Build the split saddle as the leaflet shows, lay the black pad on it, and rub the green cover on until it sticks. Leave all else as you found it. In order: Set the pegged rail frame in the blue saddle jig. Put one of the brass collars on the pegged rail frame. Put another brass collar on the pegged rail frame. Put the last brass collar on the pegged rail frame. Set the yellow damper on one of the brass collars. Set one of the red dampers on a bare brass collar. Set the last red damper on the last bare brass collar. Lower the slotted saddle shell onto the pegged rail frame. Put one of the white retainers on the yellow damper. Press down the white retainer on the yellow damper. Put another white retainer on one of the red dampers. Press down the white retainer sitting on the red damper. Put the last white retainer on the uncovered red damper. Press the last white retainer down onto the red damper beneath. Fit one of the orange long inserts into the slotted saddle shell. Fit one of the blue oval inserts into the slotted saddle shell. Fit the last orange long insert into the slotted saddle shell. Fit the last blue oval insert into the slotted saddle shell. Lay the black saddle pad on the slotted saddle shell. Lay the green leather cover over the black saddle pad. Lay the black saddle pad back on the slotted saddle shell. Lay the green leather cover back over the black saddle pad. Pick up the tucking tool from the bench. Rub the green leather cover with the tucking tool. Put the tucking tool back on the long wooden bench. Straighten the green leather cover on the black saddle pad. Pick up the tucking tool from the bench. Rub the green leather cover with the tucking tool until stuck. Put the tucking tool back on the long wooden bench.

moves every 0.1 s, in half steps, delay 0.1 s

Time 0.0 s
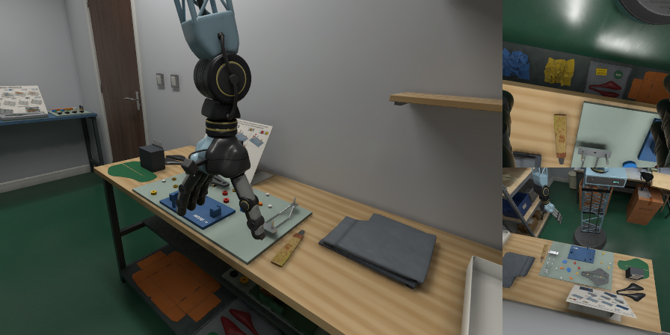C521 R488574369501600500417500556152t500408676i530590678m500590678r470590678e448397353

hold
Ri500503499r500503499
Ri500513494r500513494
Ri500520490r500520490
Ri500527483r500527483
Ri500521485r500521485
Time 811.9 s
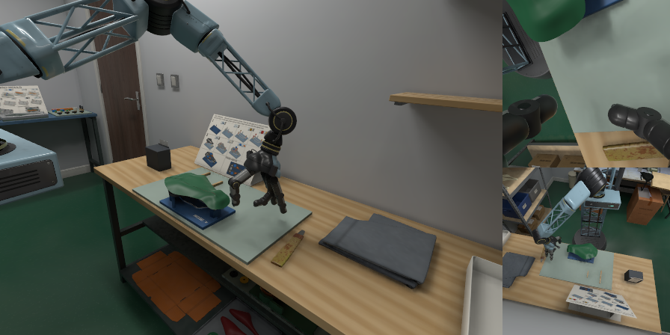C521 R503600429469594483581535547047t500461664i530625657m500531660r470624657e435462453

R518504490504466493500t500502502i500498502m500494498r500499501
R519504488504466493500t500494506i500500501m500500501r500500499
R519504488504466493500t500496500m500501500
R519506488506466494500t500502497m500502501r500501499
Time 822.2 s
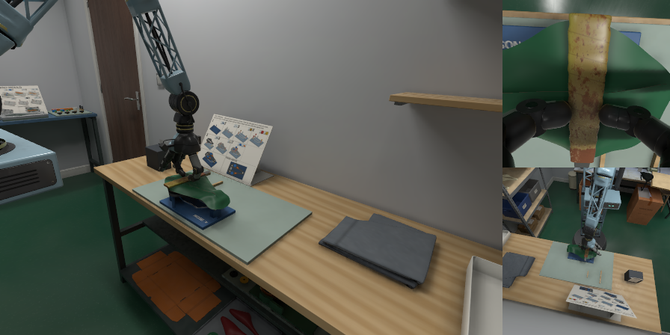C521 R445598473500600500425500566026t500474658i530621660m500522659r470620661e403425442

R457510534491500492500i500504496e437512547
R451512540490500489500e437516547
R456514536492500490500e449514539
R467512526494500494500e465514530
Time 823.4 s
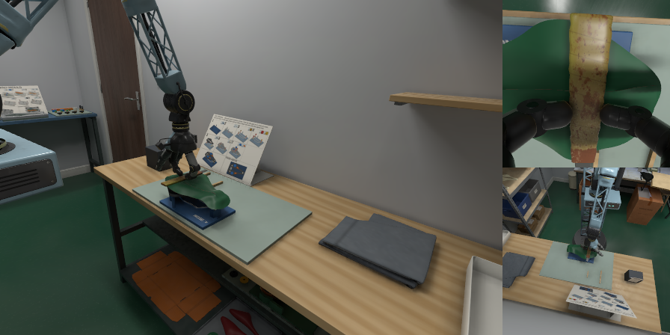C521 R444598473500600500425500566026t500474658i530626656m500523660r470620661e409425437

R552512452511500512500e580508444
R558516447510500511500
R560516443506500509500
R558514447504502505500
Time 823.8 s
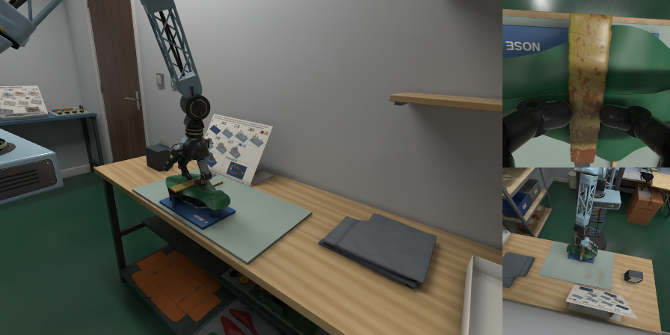C521 R456599463492599507425490565026t500474658i530626656m500523659r470620661e425426425

R554512452
R551508454
R545506460
R540504464
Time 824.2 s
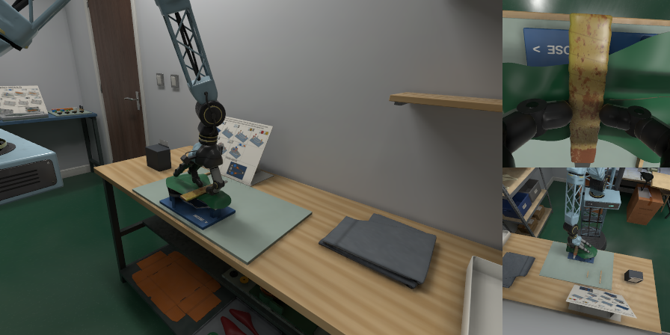C521 R467601453491599508426488566026t500475658i530626656m500523660r470620661e433428418

R534504469i500501499
R529504473
R517504485
R499502502
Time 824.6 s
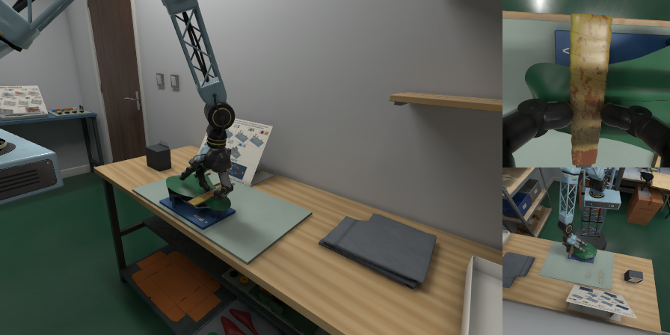C521 R473601447491599508426488566026t500475657i530626655m500524661r470620661e436428414

R479502518
R464502531
R455502540
R449502546
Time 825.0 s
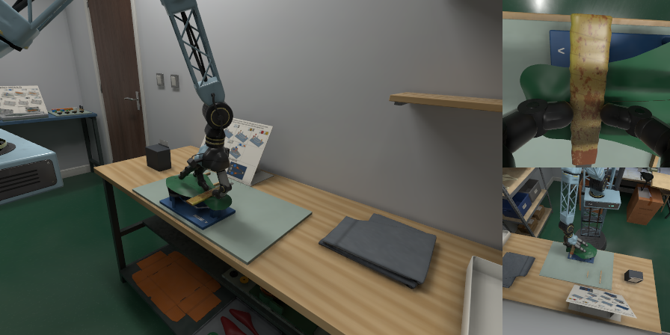C521 R468601451491599508426488566025t500475658i530626655m500524661r470620661e433428418

R448500545
R449498543
R455498540498498499500
R462500533497498498500
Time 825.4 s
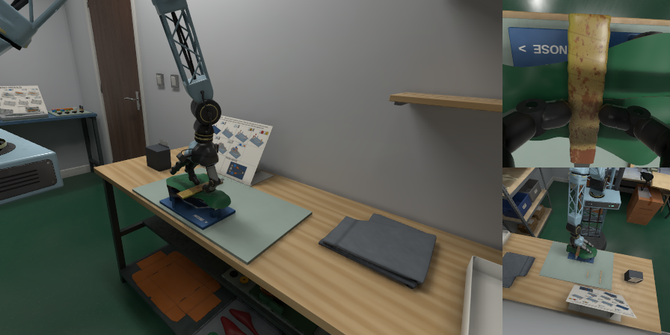C521 R458600461491599508426488566025t500473659i530626655m500522659r470620661e426426424

R477502518
R499506497500500500500
R523508479503500502500
R536510466502500504500
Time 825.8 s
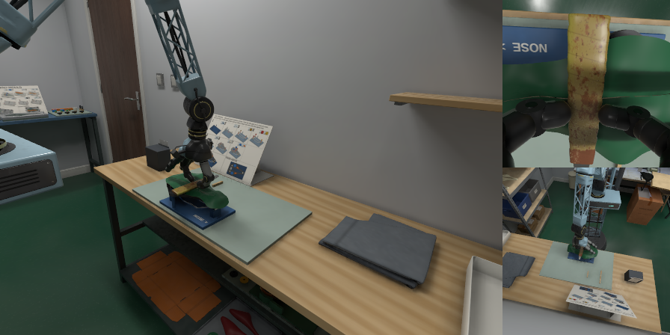C521 R456600463492599507425489565025t500473659i530626655m500522659r470620661e426426424

R546510458
R551508454e532510473
R551506454e529508473
R549504456e529508473
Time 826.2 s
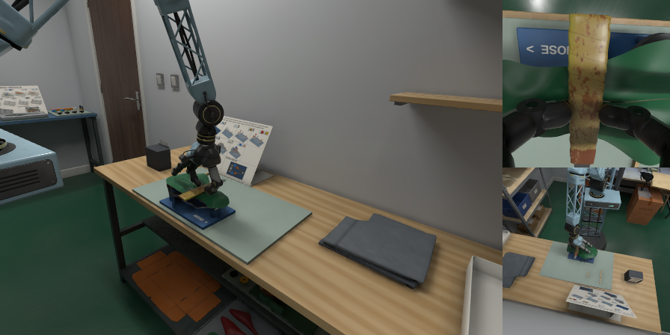C521 R465601454491599508425488565025t500474658i530626655m500523660r470620661e433428418

R544504461e525506476
R534504469e519506481
R521504482e511504490
R499504502e501502503
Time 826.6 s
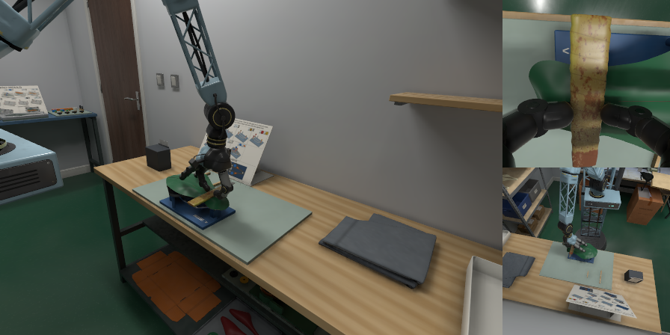C521 R473601447491599508425488565026t500475657i530626655m500524661r470620661e436428414

R482504517e491500514
R470502526500500500500e485498519
R464502531e482498524
R459502535
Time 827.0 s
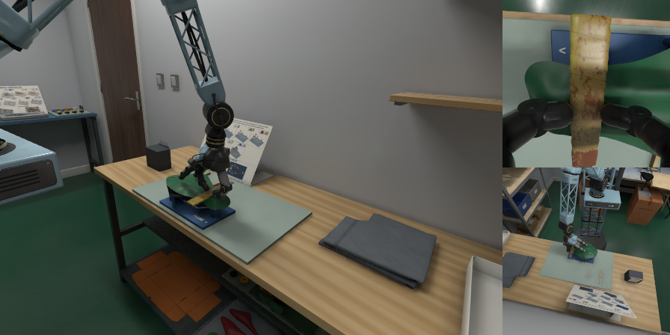C521 R469601451491599508425488566025t500475657i530626655m500524661r470620661e433428417

R453500541
R447498547
R445496550498500499500
R441494552496500495500
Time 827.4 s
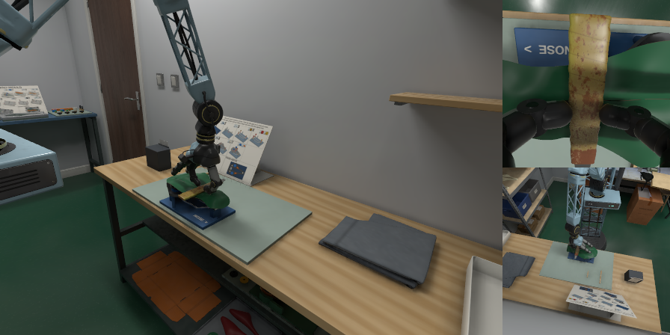C521 R459600460491599508426488566025t500474659i530626655m500522660r470620661e427426424

R440494554494500491500
R442496551489500488500e418494569
R447498547487500487500e418500566
R451502544487498487500e426504560
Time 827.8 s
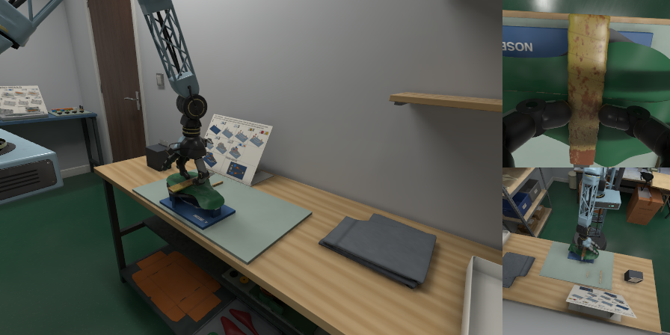C521 R447598470497600502425497566025t500473659i530626655m500521659r470620661e411425436

R452506543489498488500e432508554
R455510538490500489500e436510552
R460512534492500490500
R465512530494500494500t500508497
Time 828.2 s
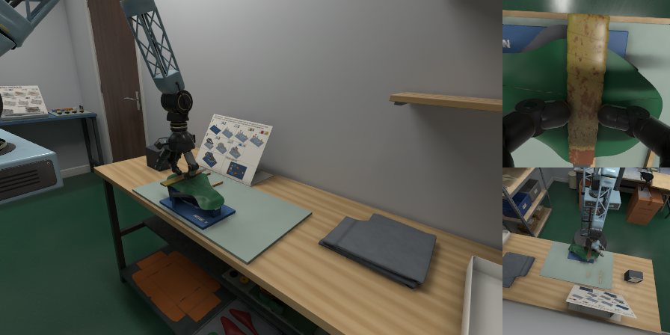C521 R438598479506600495425508566026t500473658i530626655m500521659r470620661e398426446

R474512522496500495500
R497508501500500500500
R521504482504498505500t500507498
R541502465506500509500e554494468
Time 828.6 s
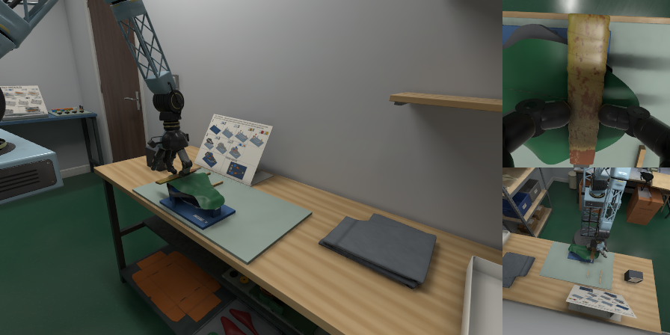C521 R435599481508599493425510566026t500473658i530626655m500522660r470620661e396426447

R548500457510500511500e561494460
R544502461510500511500e570494452
R535502468506500509500e564496455
R522496481e536494469
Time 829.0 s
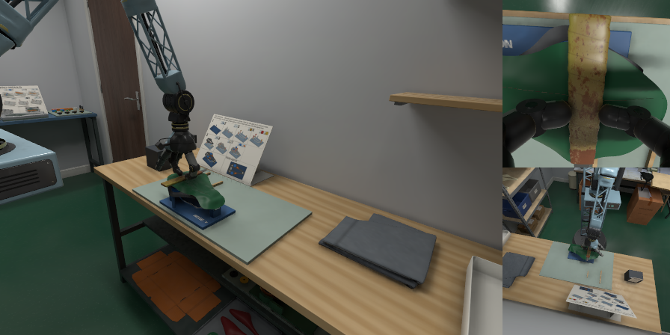C521 R443598474501600499425501566026t500473658i530626655m500522659r470620661e408425438

R509488496500500504500
R515488517492500509500
R529492533484500514500
R536498540480500516500
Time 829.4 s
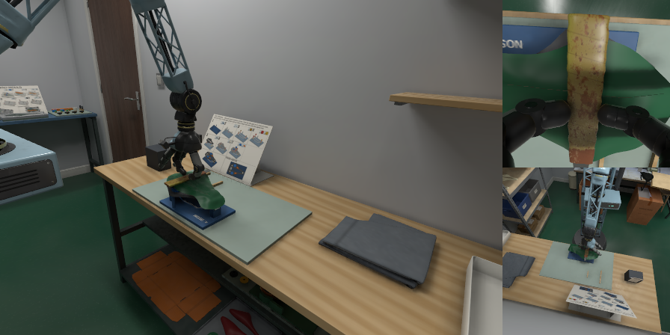C521 R447596475496600496425499566025t500473659i530626655m500521660r470620661e412427438

R535500541479500518500
R535504539479500518500
R531510534480500516500
R517516518
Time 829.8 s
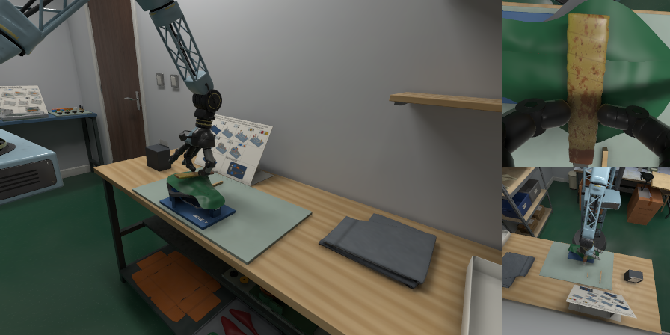C521 R454596483483597481425500566025t500473659i530626655m500521660r470620661e419438447

R503516502
R496508495500500500500
hold
hold
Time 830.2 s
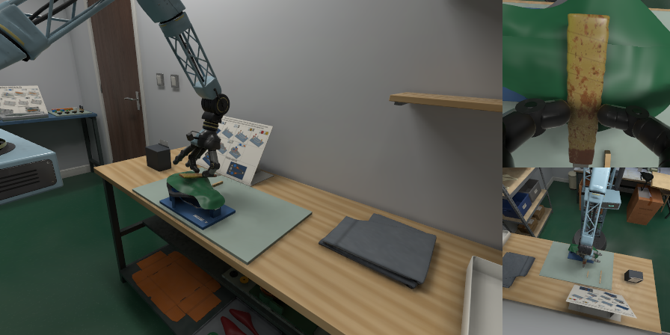C521 R455599484480596478425500566025t500472659i530626655m500521659r470620661e420441448

R498504499
hold
R500498500
R500490500
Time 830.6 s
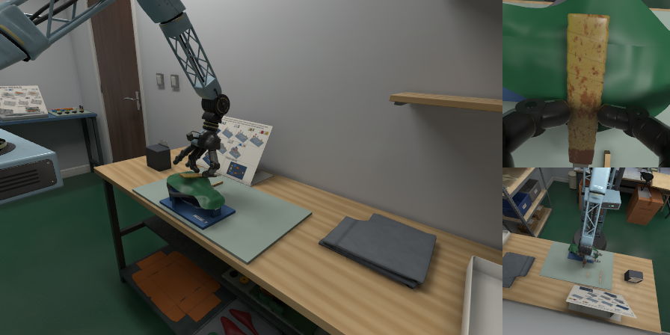C521 R455599484480596478425500566025t500472659i530626655m500521659r470620661e420441448

R498478492505500496500
R495462478511500493500e475448465
R505454470513502491500
R523458472508502495500
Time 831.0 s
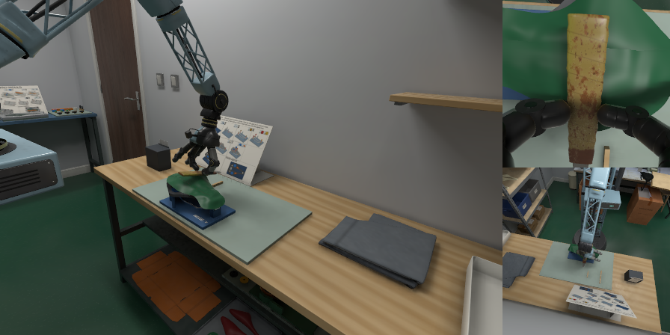C521 R455593481484597483425499566025t500472659i530626655m500521659r470620661e416432442

R549470464504500498500
R569478447505500496500
R581484435506500494500
R584488435506500494500
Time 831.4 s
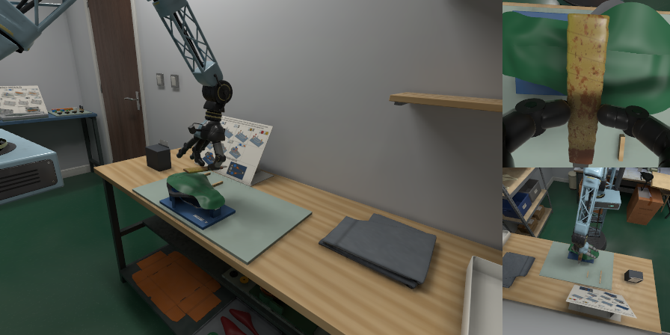C521 R466587472487598487425499566025t500472659i530626655m500521659r470620661e421428433

R586490436507500493500
R584492435507500493500e529496462
R582492434507500493500
R584496435504500493500
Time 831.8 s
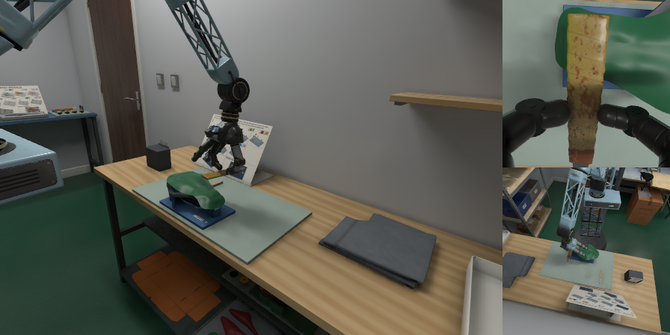C521 R485585458491599492425499566025t500472659i530626655m500521659r470620661e428427424

R585498433504500493500
R584500435507500493500
R583500437507500493500
R578502436507500493500
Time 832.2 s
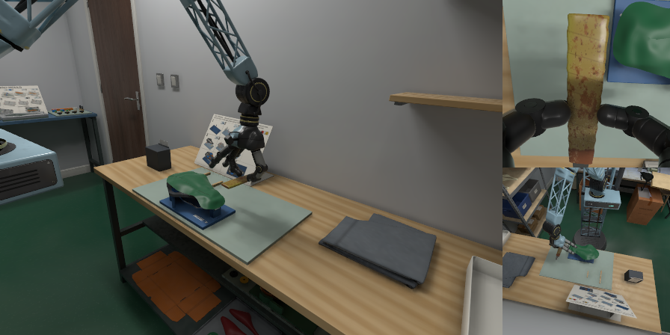C521 R503585444496600497425499566025t500472659i530626655m500521659r470620661e437429414

R566508447
R552512459503500495500
R531510477
hold
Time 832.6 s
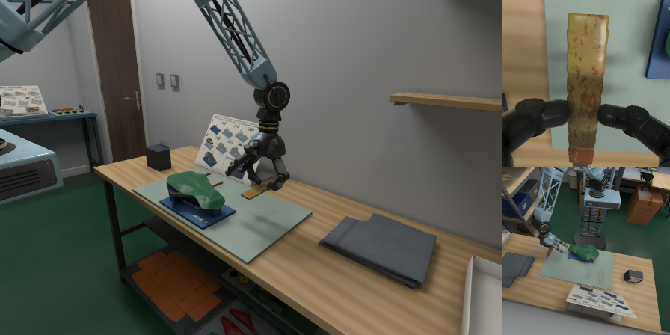C521 R516587433499600500425500566025t500472659i530626655m500521659r470620661e443432408

hold
R497500501
hold
hold
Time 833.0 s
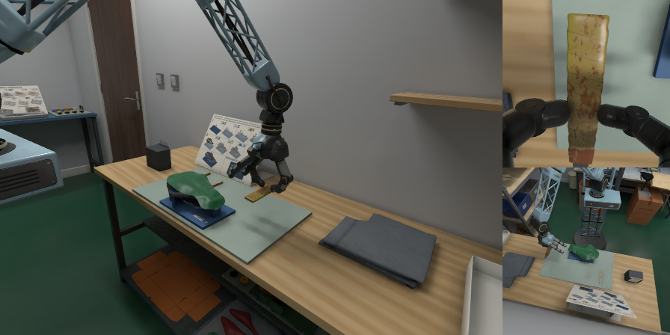C521 R517587433500600500425500566025t500472659i530626655m500521659r470620661e443432408

R475488510500500496500e473480513
R446480522499502490500
R416478535499502483500
R403486538500502481500
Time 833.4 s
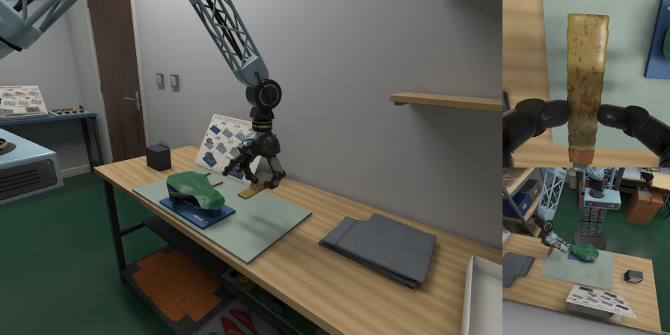C521 R507584437507600500426505567025t500472659i530626655m500521659r470620661e434425412

R397492539498500480500e416456532
R397496539498502480500e419462531
R412498534499502483500e429474533
R432500528500500486500e440484535
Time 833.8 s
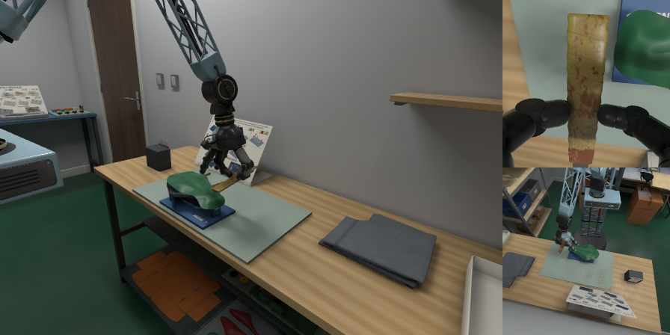C521 R486583445521598499428516568025t500472659i530626655m500521659r470620661e417417419

R443500523500500488500e443490537
R446502522499500490500e444494540
R449502520499500490500e444498543
R455504519498500492500e443502545
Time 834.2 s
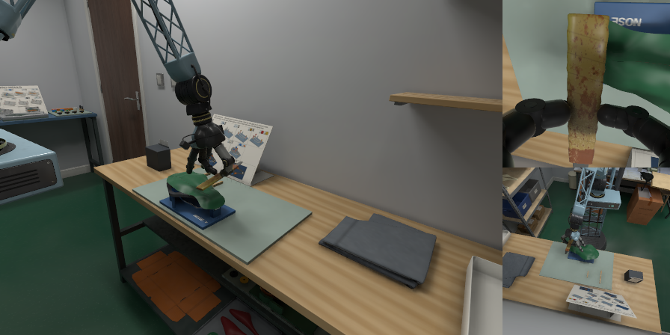C521 R475583450529596500430522568025t500472659i530626655m500521659r470620661e405416427

R457506515498502492500e442506546
R456506517498502492500e438508549
R456512517498500492500e435514554
R462516516500500493500e441520555
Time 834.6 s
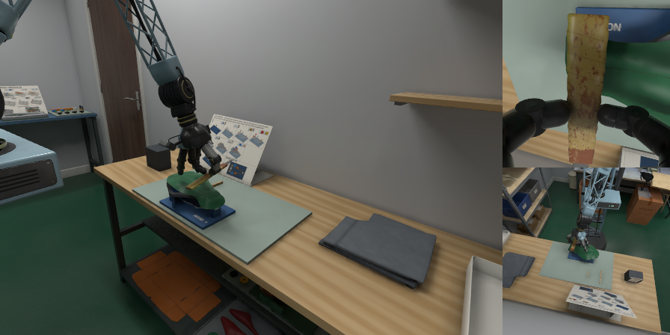C521 R466585454535594499432526568025t500472659i530626655m500521659r470620661e392417437

R479520508e465522544
R494520501e491520530
R501520498e503518521
R500516500e505514515
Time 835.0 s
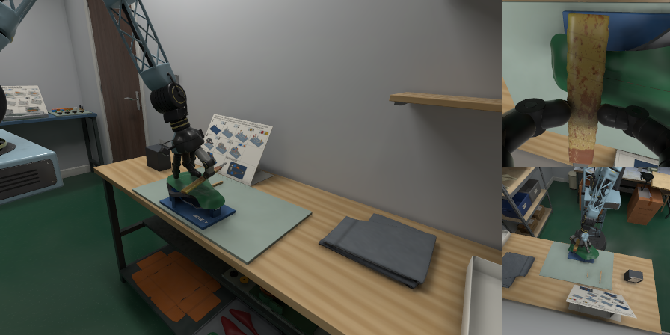C521 R463590455536593499432527568025t500472659i530626655m500521659r470620661e388421445

R499512502e504510512
R500510500e502508508
Re495508511
hold
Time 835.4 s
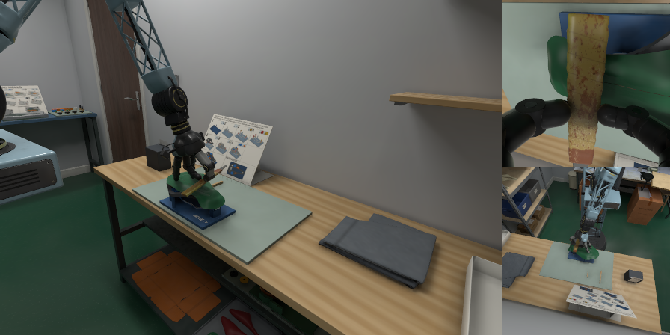C521 R463591455535594500432526568025t500472659i530627654m500521659r470620661e390422444

R500504500498500496500
hold
hold
R498502499
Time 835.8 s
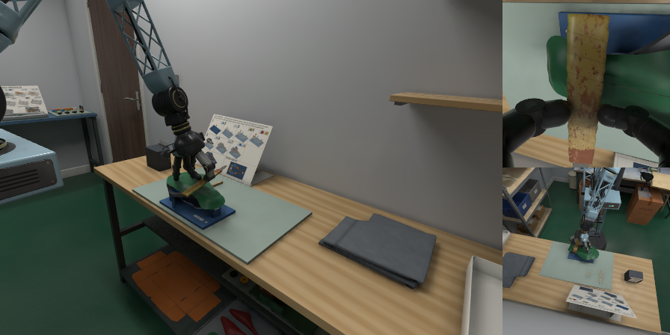C521 R463591455535594500432525568025t500472659i530627655m500521659r470620661e391422444

R498502496
R499502490
R501502487
R501502484
